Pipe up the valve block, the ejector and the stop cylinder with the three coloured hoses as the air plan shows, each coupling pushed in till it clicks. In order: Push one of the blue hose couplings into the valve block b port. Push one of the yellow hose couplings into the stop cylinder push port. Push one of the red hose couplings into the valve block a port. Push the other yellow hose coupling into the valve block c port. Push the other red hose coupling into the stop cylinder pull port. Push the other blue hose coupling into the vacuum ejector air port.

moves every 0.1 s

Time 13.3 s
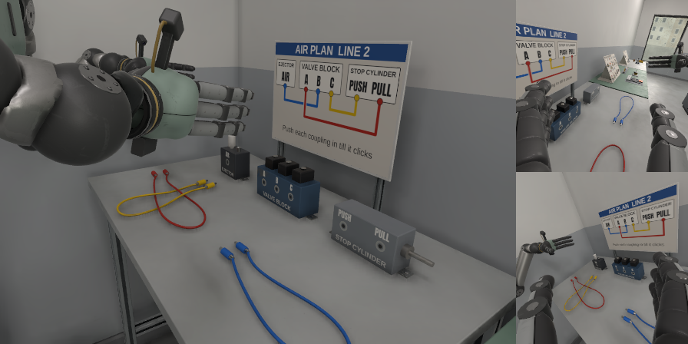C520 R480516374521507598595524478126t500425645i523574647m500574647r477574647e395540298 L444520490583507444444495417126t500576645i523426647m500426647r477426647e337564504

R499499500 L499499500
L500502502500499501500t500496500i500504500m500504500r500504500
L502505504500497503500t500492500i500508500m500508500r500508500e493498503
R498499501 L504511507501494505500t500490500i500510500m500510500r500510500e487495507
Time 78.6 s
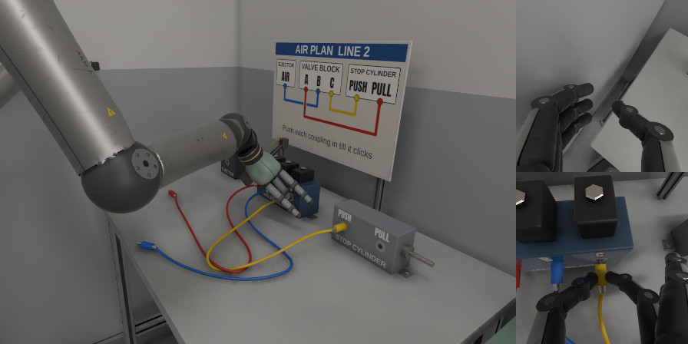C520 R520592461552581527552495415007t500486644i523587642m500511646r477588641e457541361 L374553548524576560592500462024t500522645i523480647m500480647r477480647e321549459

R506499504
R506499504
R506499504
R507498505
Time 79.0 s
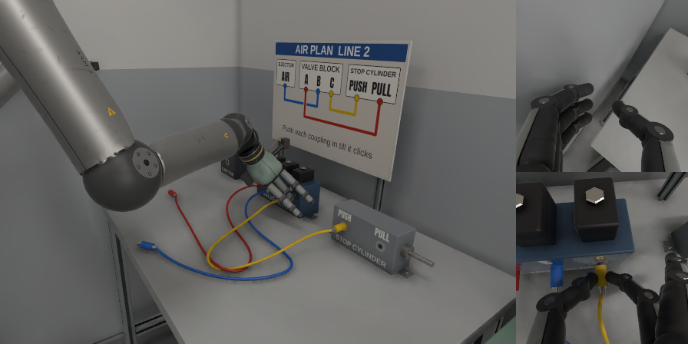C520 R521592461552581527552495415007t500486644i523587642m500511646r477588641e457541362 L374553548525576560592500462024t500522645i523480647m500480647r477480647e321549459

R507498505
R508499505
R508499505
R506499504
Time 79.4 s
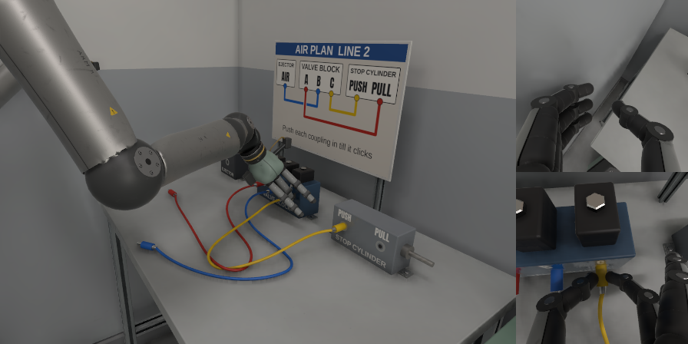C520 R522592462552581527552495415007t500487643i523587642m500511646r477588641e457541363 L374553548525576560592500462024t500522645i523480647m500480647r477480647e321549459

R507499504e506497504
R507499505
hold
R505499503
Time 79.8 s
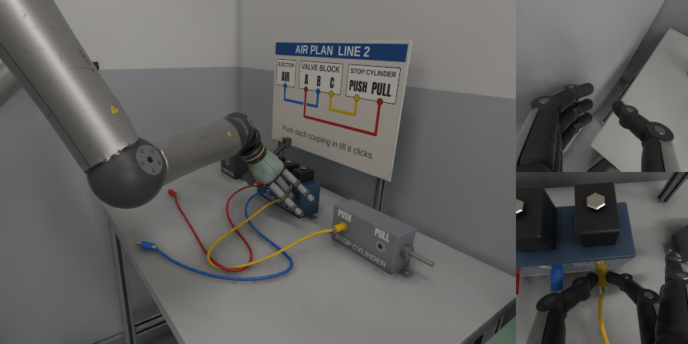C520 R522592462552581527552495415007t500487643i523587642m500512646r477588641e458541363 L374553548525576560592500462024t500522645i523480647m500480647r477480647e321549459

R502499501
R500499500
R498499499
R498499499
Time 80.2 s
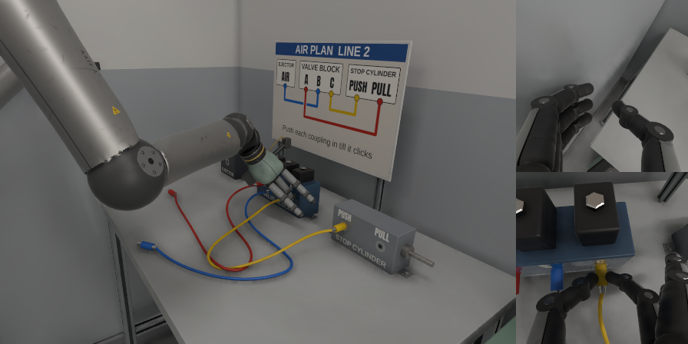C520 R521592462552581527552495415007t500487643i523587642m500511646r477588641e458541362 L374553548524577560593500462024t500522645i523480647m500480647r477480647e321549459

hold
hold
R499499500t500516493m500474487r500501500
Rt500501500m500499500
R500499501t500499500m500501500
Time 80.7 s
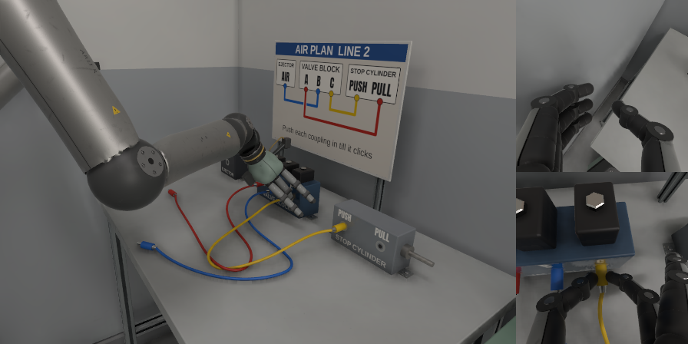C520 R521592462552581527552495415009t500486644i523587642m500512647r477587641e458541362 L374553548524577560593500462024t500522645i523480647m500480647r477480647e321549459

R501498501
R498493498t500499499m500499499r500499501
R494487497m500499499r500500501
R485482502498500499500t500495500i500502499m500504500r500501499
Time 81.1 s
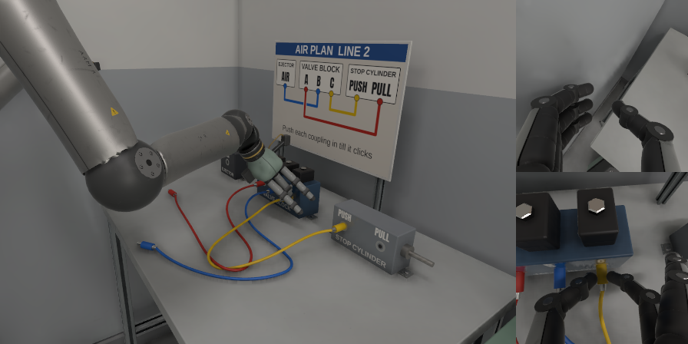C520 R520589462552581527552495415011t500485643i523587642m500513646r477588641e457541361 L374553548524577560593500462024t500522645i523480647m500480647r477480647e321549459

R477480511497500498500t500494501i500509494m500507500r500508494
R469486524495499498500r500510493
R464493534494499497500r500510493
R464496537493499496500t500498501i500505496r500511491
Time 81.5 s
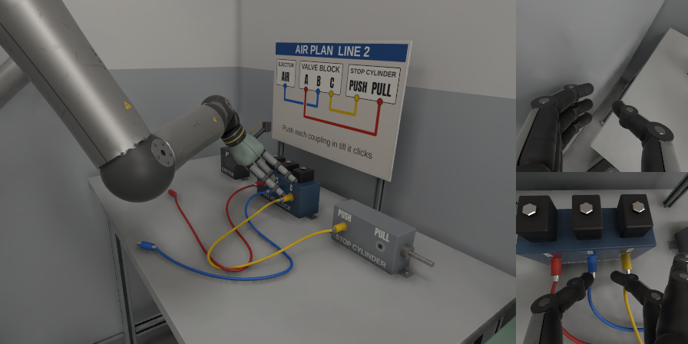C520 R508584471555581523553488416022t500480644i523594636m500520646r477594637e461539369 L374553548524576560593500462024t500522645i523480647m500480647r477480647e321549459

R469496532494499497500i500504496
R475497525496499498500i500504497r500506494
R482497516497499499500i500504496r500504496
R491498507i500505496r500503498
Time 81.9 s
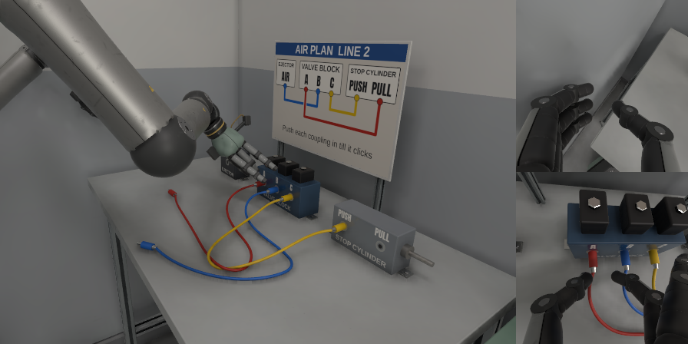C520 R498582483558580517553479418024t500478645i523596635m500520646r477598633e465536382 L374553548524577560593500462024t500522645i523480647m500480647r477480647e321549459

hold
Rr500504496
Ri500504496r500503497
R500500500t500502500i500503497m500499500
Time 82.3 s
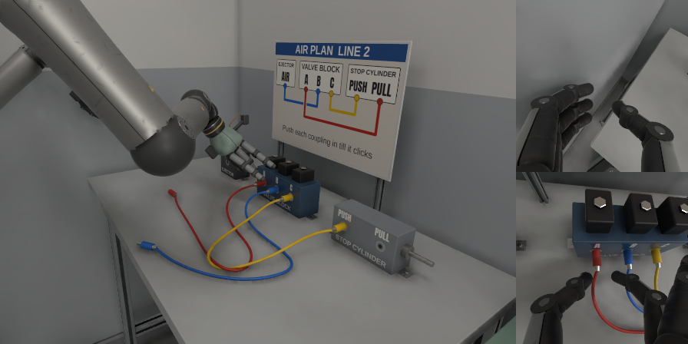C520 R498583483557580517553479418024t500478645i523600632m500520646r477601630e465536382 L374553548524577560593500462024t500522645i523480647m500480647r477480647e321549459

R504507502t500503499i500502498m500497499r500501499
R508514505500499500500t500507498i500501499m500490497r500497503
R508518505t500501500i500503497m500499500r500501500e502497508
R506518503t500504499i500502498m500495499r500499501e502497507
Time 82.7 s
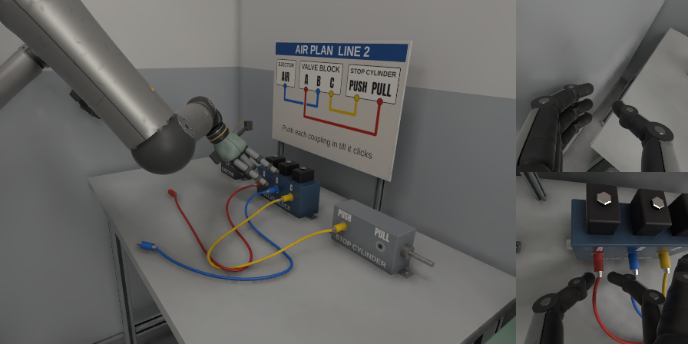C520 R500588485557580517554479418014t500482644i523599633m500514645r477601630e465536384 L374553548524577560593500462024t500522645i523480647m500480647r477480647e321549459

R503515500t500498501m500504502r500501499e500499504
R500510499t500498501r500502498e497501503
R499505499e498501502
Ri500503498e499501502
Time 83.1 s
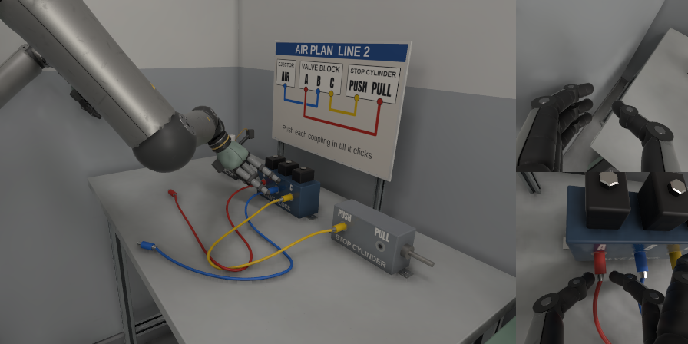C520 R501593485557580517554479418019t500481645i523598633m500518647r477600631e465535385 L374553548524577560592500462024t500522645i523480647m500480647r477480647e320549459

hold
Ri500504496
Rt500502500i500503497m500498500r500502498
Rt500505500m500495500
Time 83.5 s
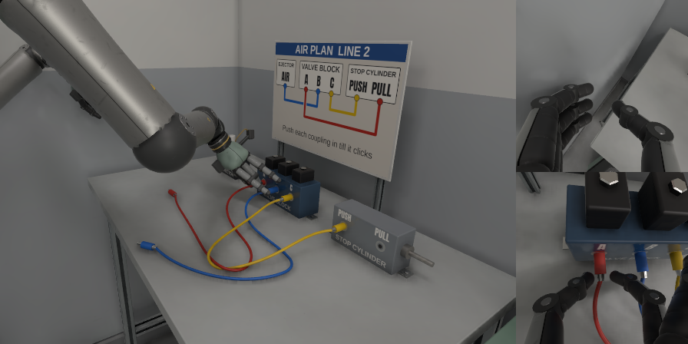C520 R501593485557580517554479418019t500481645i523601630m500518647r477601631e465536385 L374553548524577560593500462024t500522645i523480647m500480647r477480647e321549459

hold
Rt500505500m500495500
Rt500505500m500495500
Rt500501500m500495500
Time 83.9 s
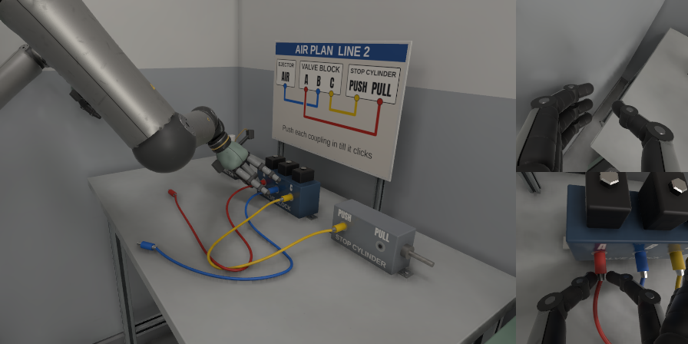C520 R501593485557580518554479418009t500485645i523602629m500512647r477600632e465536385 L374553548524577560593500462024t500522645i523480647m500480647r477480647e321549459

Rm500495500
Rt500506498m500493497
Rt500516493i500496504m500479489r500499500
Rt500525487i500494505m500466478r500497503
Rt500524487i500494505r500494505
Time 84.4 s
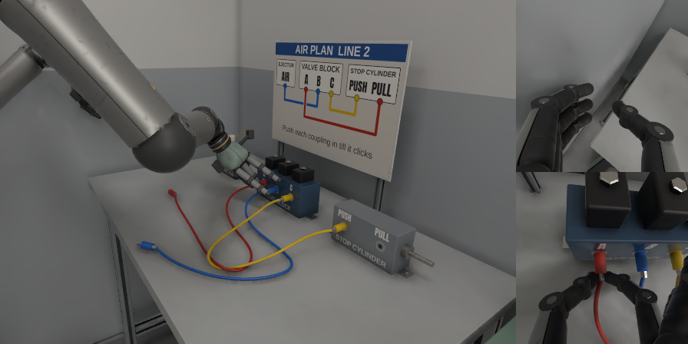C520 R501593485557580517554479418003t500488645i523600632m500509646r477597634e465536385 L374553548524577560593500462024t500522645i523480647m500480647r477480647e321549459

Rt500518492i500494505m500475486r500493505
R500498500t500512495i500494505m500483492r500493505
R501499501i500493505
R503499502i500494504r500495503
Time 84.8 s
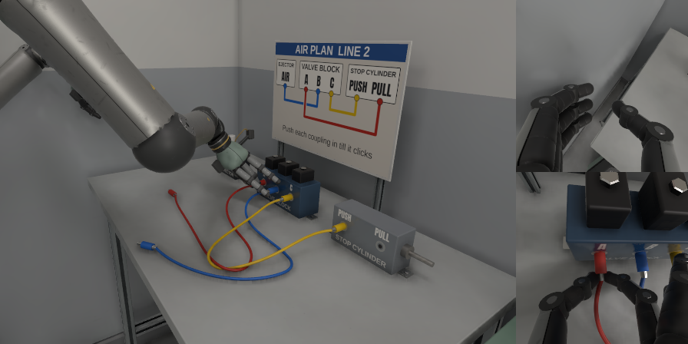C520 R501593485557580517554479418003t500488645i523592638m500509646r477590639e464536385 L374553548524577560593500462024t500522645i523480647m500480647r477480647e321549459

R505499503t500515493m500479489
R506498504t500517492i500496503m500475486r500497502
R508498505t500519491i500495503m500472484r500497502
R509499506t500522489i500497502m500469481
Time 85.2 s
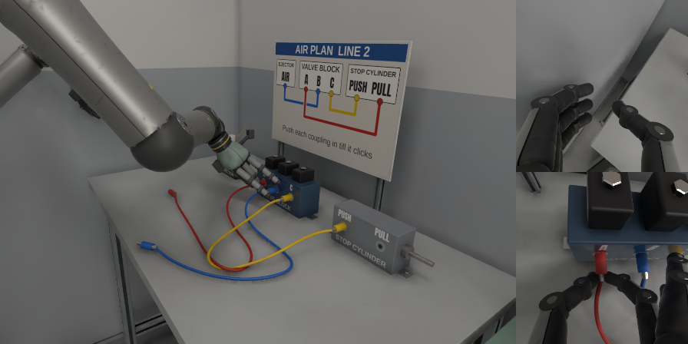C520 R501593486557580517554479419003t500488644i523587641m500509646r477586642e464536386 L374553548525576560592500462024t500522645i523480647m500480647r477480647e321549459

R510498505t500524487i500500499m500466478r500499500
R509498504t500525487i500500499m500464477
R505499502i500499500r500500499
R501499499i500495503r500497501
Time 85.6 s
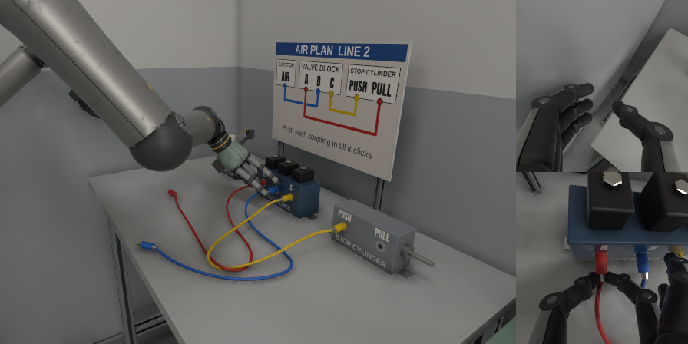C520 R501593486557580517554479419002t500489644i523585642m500509646r477584642e464536386 L374553548525576560592500462024t500522645i523480647m500480647r477480647e321549459

R499499498i500494503r500495502
R498499497r500494503
hold
Ri500498501
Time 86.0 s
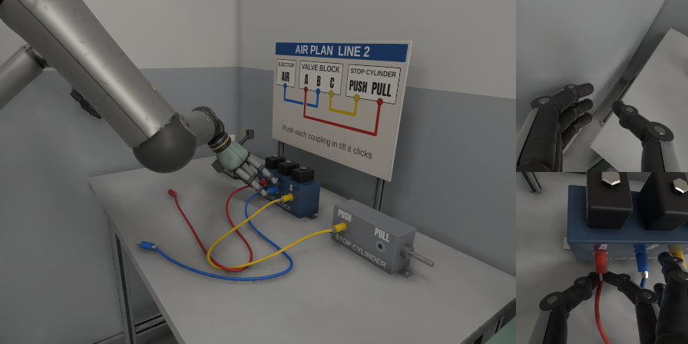C520 R501593486557580517554479418002t500489644i523579645m500509646r477579645e465536385 L374553548524577560593500462024t500522645i523480647m500480647r477480647e321549459

Rt500522488i500498501m500467479
Rt500519491m500472484r500499500
Rt500520490i500499500m500471483
R499499499t500513494i500506497m500479489r500506497
R500499499t500500498i500514492m500497497r500517491
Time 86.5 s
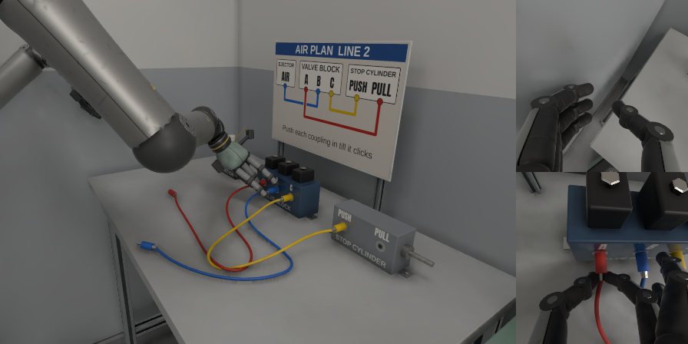C520 R501593485557580518554479418003t500488644i523578645m500509646r477578645e464536385 L374553548524577560593500462024t500522645i523480647m500480647r477480647e321549459

R500499500t500491500i500519489m500510500r500518489
R500498500t500489501i500517489m500512501r500516489
R498493499t500489501i500513490m500513501r500512491
R496488497t500494501m500506501r500507494
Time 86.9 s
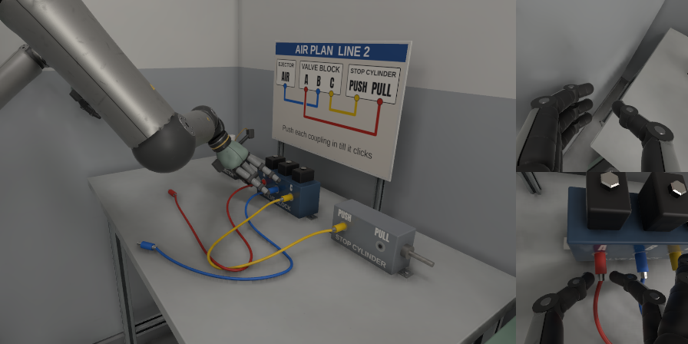C520 R501592485557580518554479418022t500479645i523598633m500519646r477598632e464536385 L374553548524577560592500462024t500522645i523480647m500480647r477480647e321549459

R493481494t500498500r500504497
R491474493i500502498m500499500
R493473494
R495475497500499499500
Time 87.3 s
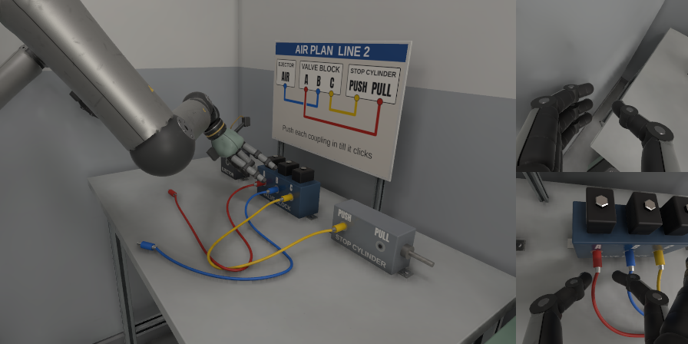C520 R498583483557580518554480418026t500477645i523602629m500521647r477603629e464536382 L374553548524577560593500462024t500522645i523480647m500480647r477480647e321549459

R490478501498492497500
R481480504496483495500
R467479506495472492500
R455480506495463490500
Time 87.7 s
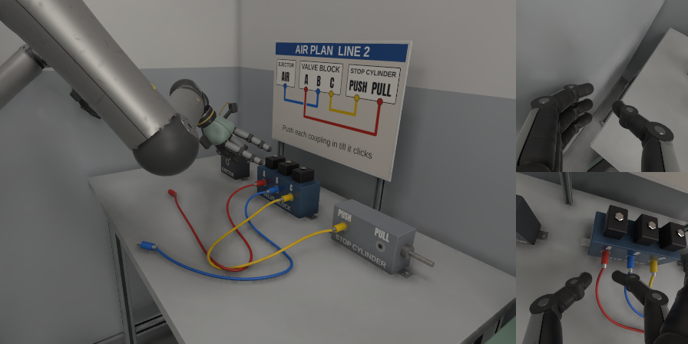C520 R490574486557577528571471435026t500477645i523602629m500521647r477602629e467535379 L374553548524577560592500462024t500522645i523480647m500480647r477480647e321549459

R447492504495460491500
R442507502495460495500e504498484
R443520499495462500500
R450528496495466504500
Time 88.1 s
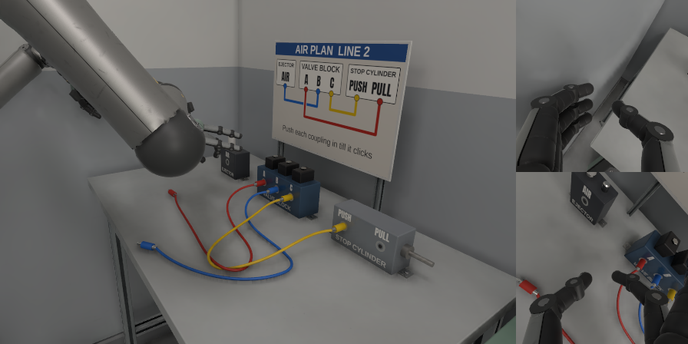C520 R467575487540576551591461487025t500477645i523602629m500521647r477602629e469533372 L374553548524577560592500462024t500522645i523480647m500480647r477480647e321549459

R456533493494470508500e477517488
R465532491493475511500e480514497
R474527490493478513500e487509504
R482521491493480514500e496503511
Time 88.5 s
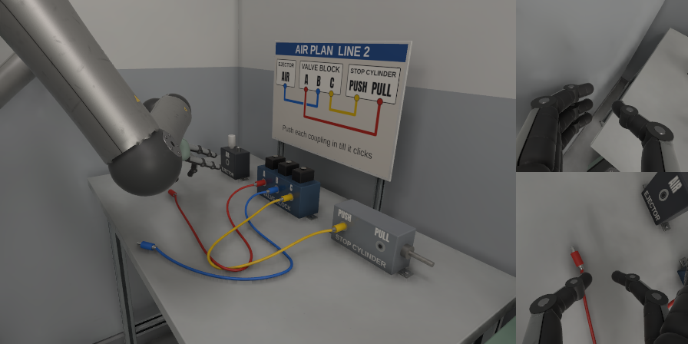C520 R450589485507584553593475527025t500477645i523602629m500521647r477602629e462539369 L374553548524577560593500462024t500522645i523480647m500480647r477480647e321549459

R490512494494483514500e504498516
R495504498495485513500
R499496502497487512500
R502490504499490510500
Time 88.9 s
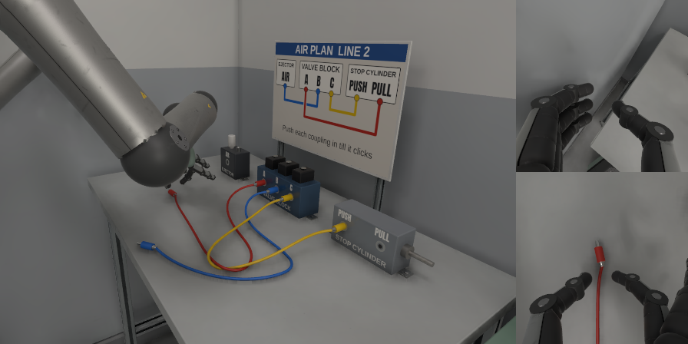C520 R446591483479586546587495549025t500477645i523602629m500521647r477602629e464537376 L374553548524577560593500462024t500522645i523480647m500480647r477480647e321549459

R502488504500492508500
R502489504501494506500e511490512
R501493503e509492507
hold
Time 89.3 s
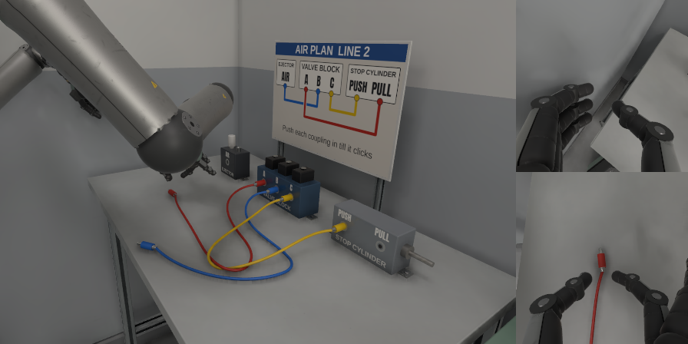C520 R447587485468584545582501557025t500477645i523602629m500521647r477602629e468534380 L374553548524577560592500462024t500522645i523480647m500480647r477480647e321549459

R499499499
hold
R499501500
R495510505500501500500
R491519510
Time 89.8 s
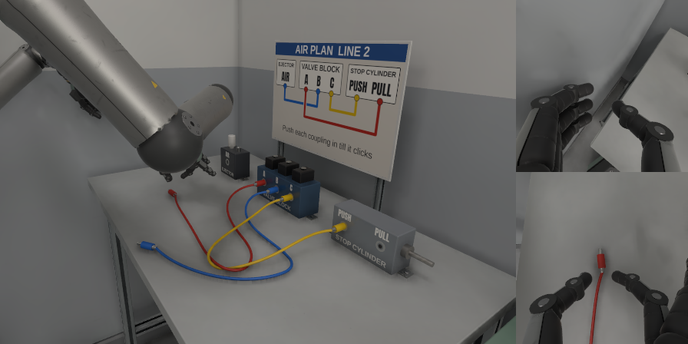C520 R447589486468584545583502556025t500477645i523602629m500521647r477602629e467534380 L374553548524577560593500462024t500522645i523480647m500480647r477480647e321549459

R490525511500502500500
R492526510
R495522505
R498516501500501500500
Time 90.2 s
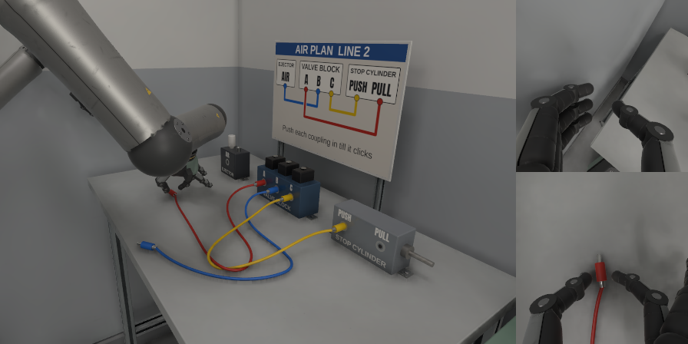C520 R443600491468584545583502555025t500477645i523602629m500521647r477602629e463537383 L374553548524577560593500462024t500522645i523480647m500480647r477480647e321549459

R499508498
R499502498
hold
hold
R500500500t500502500m500498500
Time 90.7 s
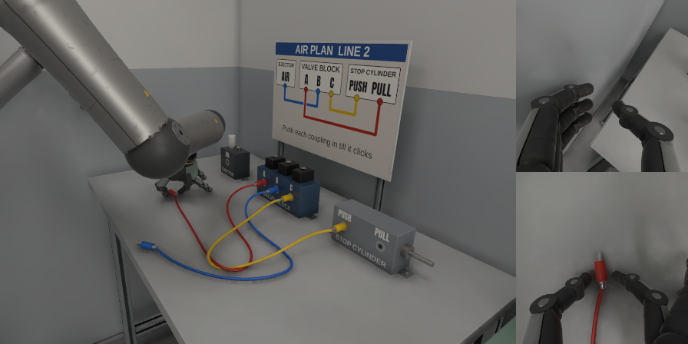C520 R443602490469584545584502554025t500477645i523602629m500521647r477602629e462538383 L374553548524577560593500462024t500522645i523480647m500480647r477480647e321549459

R501501499t500505500m500495500
R500500499
Rt500505500m500495500
Rt500505500m500495500
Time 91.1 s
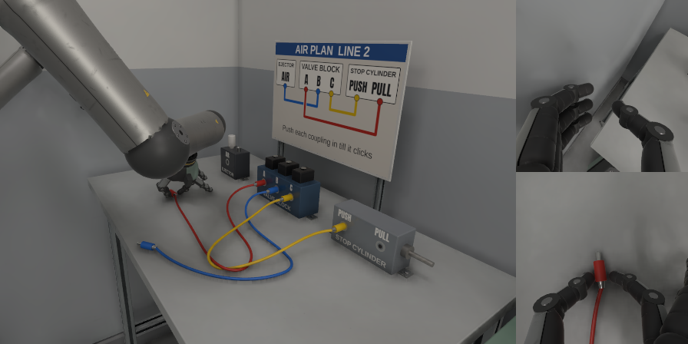C520 R444603490469584545584502554017t500482645i523602629m500516647r477602629e462537383 L374553548524577560593500462024t500522645i523480647m500480647r477480647e321549459

Rt500505500m500495500
Rt500505500m500495500
Rt500506497i500499501m500490496
R500497499t500518491i500497503m500472485r500497502
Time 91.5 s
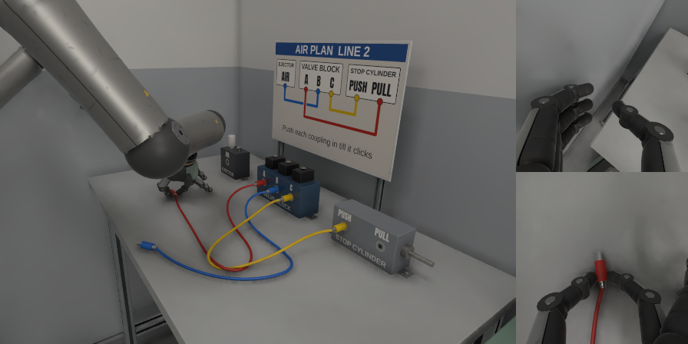C520 R444603490469584545584502554011t500485645i523602629m500514647r477602629e462537383 L374553548524577560593500462024t500522645i523480647m500480647r477480647e321549459

R500493499t500528483i500494505m500458470r500494505
R500485500t500524487i500494505m500464477r500494505
R500477499t500518491i500494505m500472484r500494505
R502465496t500513495i500494505m500479490r500494505
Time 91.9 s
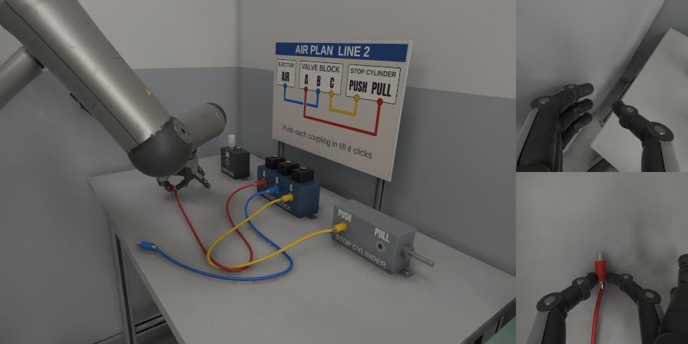C520 R444597490469584545584502554008t500486644i523596634m500512646r477596635e464537383 L374553548524577560593500462024t500522645i523480647m500480647r477480647e321549459

R507456492500501500500t500513494i500493505r500493505
R517458482500504500500t500515493i500493504m500476488r500493505e526481487
R527465472499506500500t500518491i500493504m500472484r500496503e536473474
R533470465499507500500t500522489i500493504m500468481r500497502e534471467
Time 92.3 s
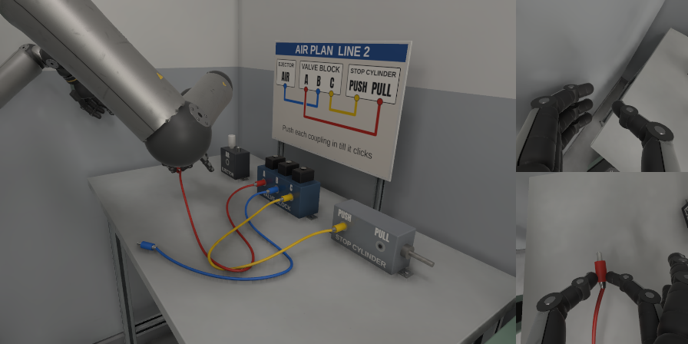C520 R451580483472584547587502549008t500486644i523588640m500512646r477589640e474529377 L374553548524577559592500462024t500522645i523480647m500480647r477480647e321549459

R535472463500507500500t500524487i500493504m500464477r500499500e526474463
R534474464500507500500t500527484i500493504m500461472
R534474465500508500500t500530482i500495503m500458469r500499500
R534474465499509500500i500496502r500496502
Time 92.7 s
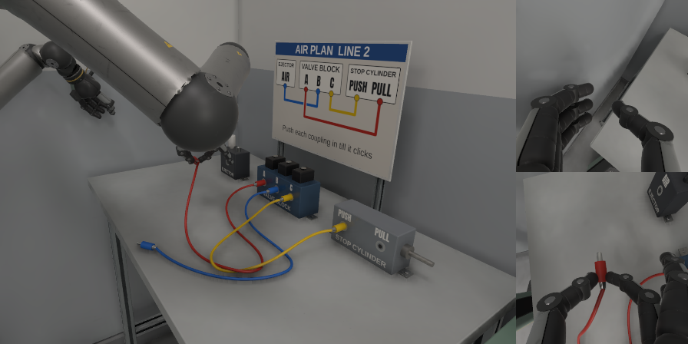C520 R466568468478584550592501539007t500486644i523581644m500512645r477587641e483518359 L374553548524577560592500462024t500522645i523480647m500480647r477480647e321549459

R534476465499509500500r500494503
R537479463500510499500t500527484i500499500m500460472r500494503
R537484461500512499500t500528484i500499500m500459471r500495502
R537488461500514500500t500525486i500499500m500463475r500495502e498470458
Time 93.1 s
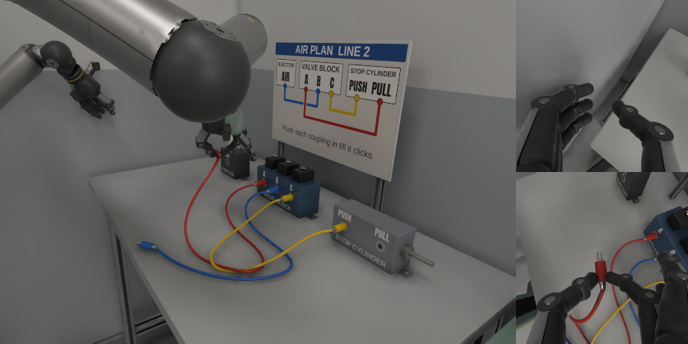C520 R482559452487584552597500524007t500487644i523578645m500512646r477581644e487504341 L374553548524577560592500462024t500522645i523480647m500480647r477480647e321549459

R538491461500515499500t500520490i500497501m500469482r500495502e490483462
R537497461500516499500t500514493i500497501m500477488r500495502e481499466
R537502461499519499500t500518492i500499500m500472485r500498501e477507470
R536506463499520499500t500521489i500501500m500468481e477510475
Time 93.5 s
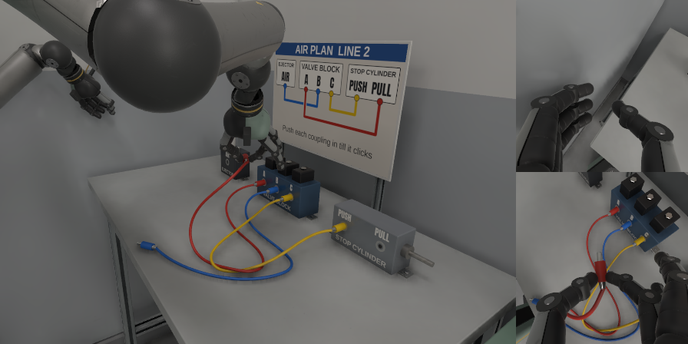C520 R499558435500584554600500499008t500486644i523575646m500512646r477576646e479501325 L374553548524576560592500462024t500522645i523480647m500480647r477480647e320549459

R534510464499520498500t500524487m500464477r500501500
R532514467499519498500t500527484m500461473
R531517468499520498500t500530482m500458469r500501500
R529519470500520499500
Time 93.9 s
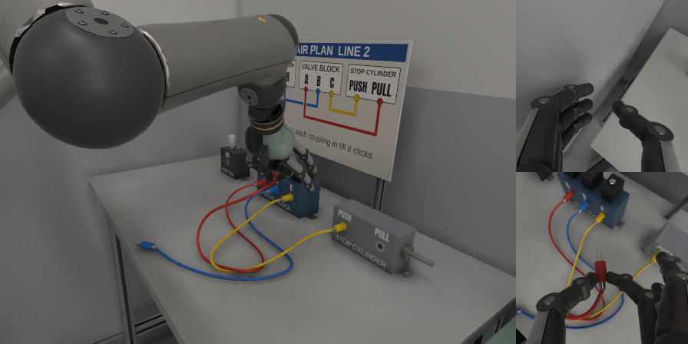C520 R514563420517584551596498470007t500486644i523577646m500511645r477577646e469507317 L374553548524577560593500462024t500522645i523480647m500480647r477480647e321549459

R527520472500520499500
R525520472499520498500e483511494
R526521472499520498500e485510495
R527521472500520498500e486511498
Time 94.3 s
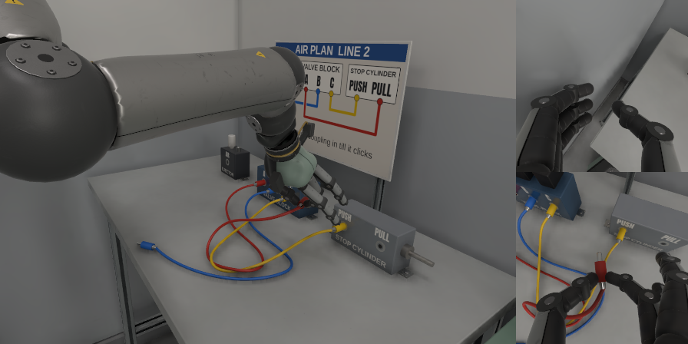C520 R527572408532584543583497444007t500486644i523577646m500511645r477577646e461512314 L374553548524577560592500462024t500522645i523480647m500480647r477480647e321549459

R526521473500520499500e488511500
R527521473500520498500e485519506
R527521474499519498500e480531514
R527522480499517498500e487528518
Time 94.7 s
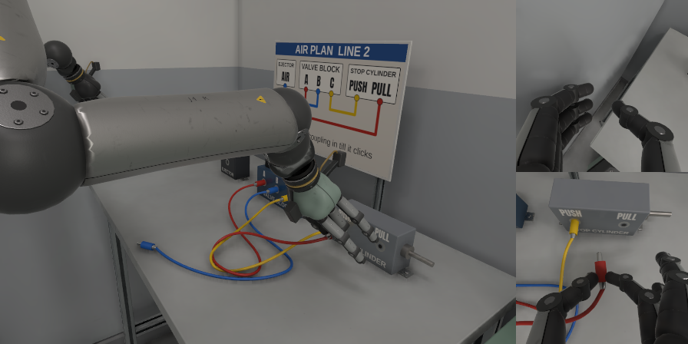C520 R539582396545584532563496423007t500486644i523577646m500511645r477577646e454520317 L374553548524577560592500462024t500522645i523480647m500480647r477480647e321549459

R528523488500514499500e496522521
R525519498500508499500e501519524
R518515506e505513521
R509507506
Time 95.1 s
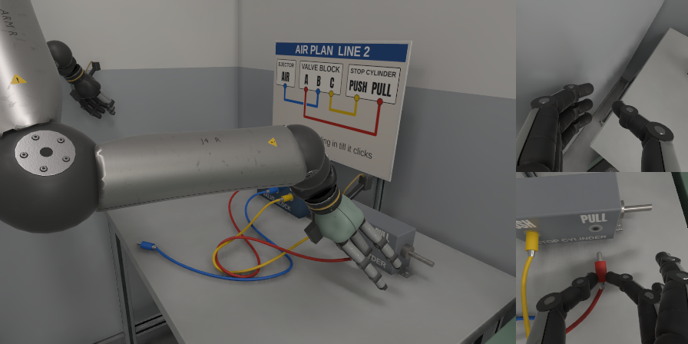C520 R550591394549583526552495415007t500486644i523577646m500511645r477577646e454528326 L374553548524577560593500462024t500522645i523480647m500480647r477480647e321549459

Rt500527484m500460472
R498498500t500524487m500464477r500499500
Rt500519491i500497501m500471484r500498501
Rt500513495m500479490r500497501
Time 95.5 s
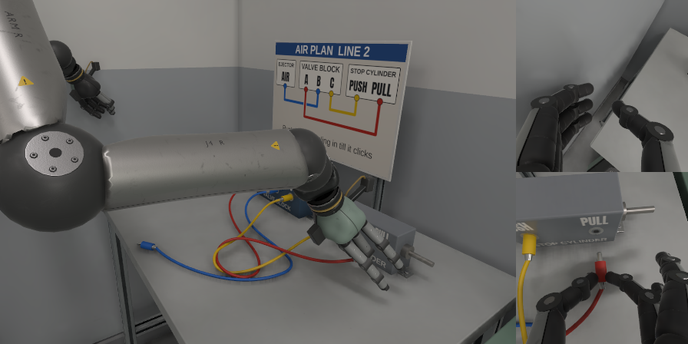C520 R550592394549583526552495415007t500486644i523577646m500512646r477576646e455528326 L374553548524576560593500462024t500522645i523480647m500480647r477480647e321549459

Ri500499500r500499500
R499499501m500480490r500500499
hold
Rt500514493i500502499r500502499
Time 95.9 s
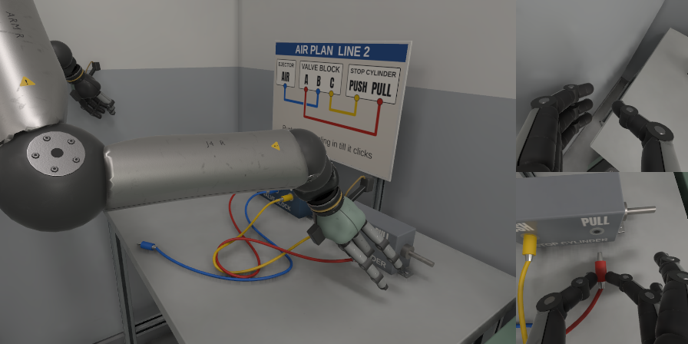C520 R551592395549583525552495415008t500485645i523575646m500511646r477575646e455528327 L374553548524577560593500462024t500522645i523480647m500480647r477480647e321549459

hold
hold
hold
hold
hold
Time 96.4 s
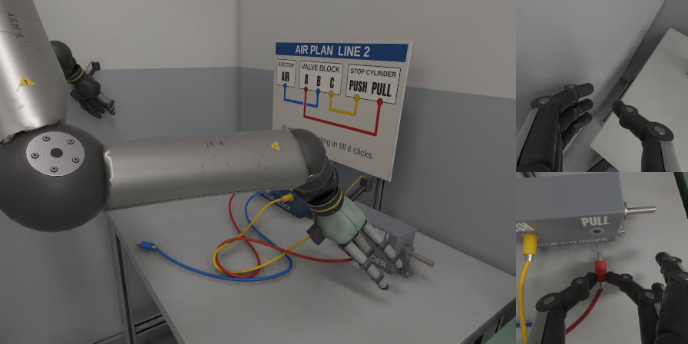C520 R551592395549583526552495415008t500485644i523577645m500511646r477577645e455528327 L374553548524577560593500462024t500522645i523480647m500480647r477480647e321549459

hold
hold
hold
hold
R503498503
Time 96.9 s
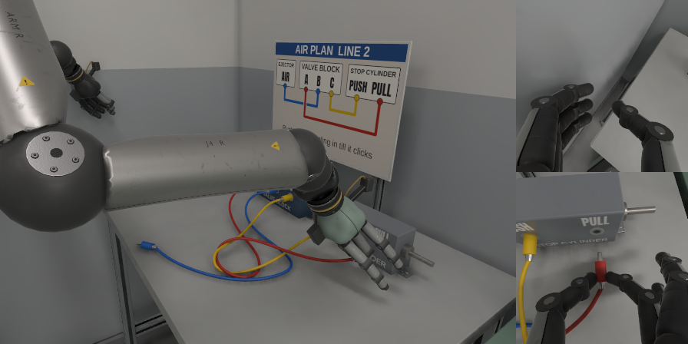C520 R551592395549583525552495415008t500485644i523577645m500511646r477577645e455528327 L374553548524577560593500462024t500522645i523480647m500480647r477480647e321549459

R507498506
R508498507500499499500
R507499505
R506498504
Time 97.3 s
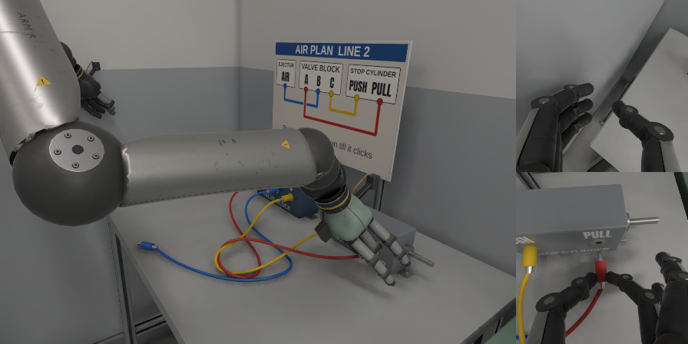C520 R555592398550583526553495415008t500485644i523577645m500511646r477577645e458528329 L374553548524577560593500462024t500522645i523480647m500480647r477480647e321549459

R506498504
R505498504
R505499504
R505499504
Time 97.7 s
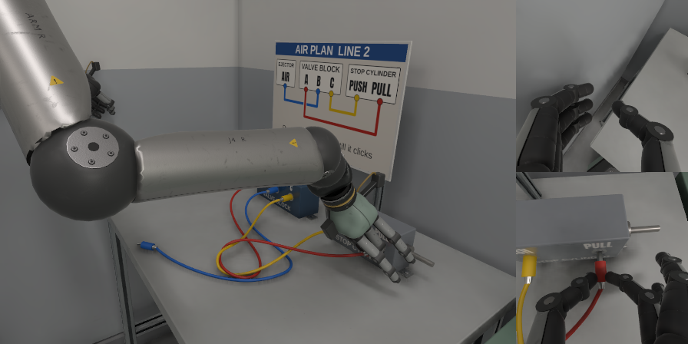C520 R557592399550583526553495415008t500485644i523577645m500511646r477577645e460528332 L374553548524577560593500462024t500522645i523480647m500480647r477480647e321549459

R505499504
R504498504
R505498504t500518492i500501500m500476487r500501500
R506498504t500521490m500471484
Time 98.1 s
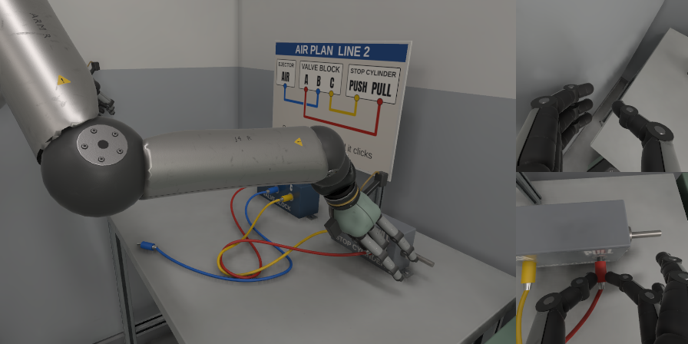C520 R559592401549583526553495415008t500485644i523577645m500511645r477578645e462528334 L374553548524576560592500462024t500522645i523480647m500480647r477480647e321549459

R505499504t500524487m500468480
R505498504t500527485m500464476
R506497504t500529483m500461472
R506497504t500530482m500459470
